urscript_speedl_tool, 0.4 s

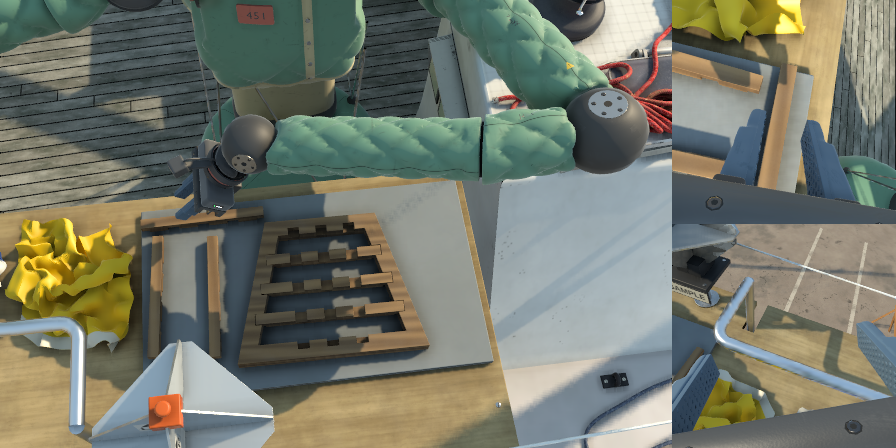R -499 864 388, 30 56 -77, -79 -31 -52, 110. L -244 1123 562, -61 79 -8, -13 0 99, 30. Camera 1212, 1 91 42, 100 -1 0

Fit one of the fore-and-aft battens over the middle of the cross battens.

speedl(in_tool([-0.001, 0.001, 0.002, 0.00, 0.00, 0.00]), a=5) # right
rq_move(0) # right
speedl(in_tool([-0.079, -0.002, 0.104, 0.00, 0.00, 0.00]), a=5) # left
rq_move(186) # left
